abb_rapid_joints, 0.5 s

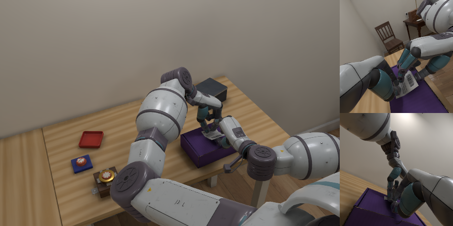R joints 64 32 -77 115 -34 -81 93, 710 -5 893, 71 2 -71, 70 -14 70, 10, tips 21 35 152, 24 77 155, 9 54 89. L joints 81 23 -59 73 90 -78 -45, 757 -6 881, -17 1 -99, -4 100 2, 0, tips 23 -46 151, 25 -69 153, 9 -54 87. Torso joints 483. Base. Camera -22 488 1716, 71 -30 -64, -41 -91 -3
T_ROB_R: MoveAbsJ [63.7,32.5,-77.4,114.5,-34.2,-80.9,93.2], vmax, fine, tool0;
T_ROB_R: g_MoveTo 9.7;
T_ROB_R: Set_thumb [21.1,35.4,151.9];
T_ROB_R: Set_index [23.6,76.6,154.7];
T_ROB_R: Set_middle [8.9,54.4,88.9];
T_ROB_L: MoveAbsJ [81.4,23.0,-59.5,73.1,89.6,-77.8,-45.4], vmax, fine, tool0;
T_ROB_L: g_MoveTo 0.0;
T_ROB_L: Set_thumb [22.6,-46.0,151.4];
T_ROB_L: Set_index [24.9,-68.8,152.9];
T_ROB_L: Set_middle [9.0,-54.3,87.2];
Set_torso [482.8];
Set_base [0.0,0.0,0.0];

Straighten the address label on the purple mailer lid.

T_ROB_R: MoveAbsJ [63.8,32.5,-77.3,114.7,-33.9,-81.0,93.0], vmax, fine, tool0;
T_ROB_R: g_MoveTo 7.6;
T_ROB_R: Set_thumb [22.5,36.8,153.3];
T_ROB_R: Set_index [23.5,77.1,154.6];
T_ROB_R: Set_middle [8.9,54.4,91.9];
T_ROB_L: MoveAbsJ [81.0,22.8,-59.5,72.4,89.7,-77.6,-46.0], vmax, fine, tool0;
T_ROB_L: g_MoveTo 2.7;
T_ROB_L: Set_thumb [21.4,-41.5,152.6];
T_ROB_L: Set_index [23.8,-74.2,154.0];
T_ROB_L: Set_middle [8.8,-54.3,88.1];
Set_base [0.1,-0.1,0.0];
